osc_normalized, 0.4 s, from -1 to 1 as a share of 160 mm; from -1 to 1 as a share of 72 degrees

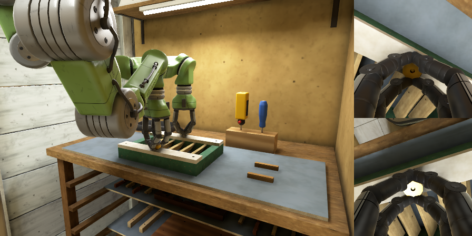R 374 -51 78, 0 0 -100, 15 99 0, 0, tips 20 -3 146, 18 4 145, -18 5 146, -18 -4 146. L 556 -24 78, 0 0 -100, 59 -81 0, 0, tips 19 2 146, 18 -5 146, -18 -5 146, -18 3 146. Base. Camera -146 -565 310, 76 62 -20, 63 -77 -1

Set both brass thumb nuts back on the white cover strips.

[0.001, 0.002, -0.002, -0.002, 0.000, -0.715, 1.00, 0.000, 0.000, 0.000, 0.000, 0.000, 0.000, 0.000, 0.000, 0.000, 0.000, 0.000, 0.000, -0.004, 0.000, -0.001, 0.006, 0.001, -0.713, 1.00, 0.000, 0.000, 0.000, 0.000, 0.000, 0.000, 0.000, 0.000, 0.000, 0.000, 0.000, 0.000, 0.000, 0.000, 0.000]
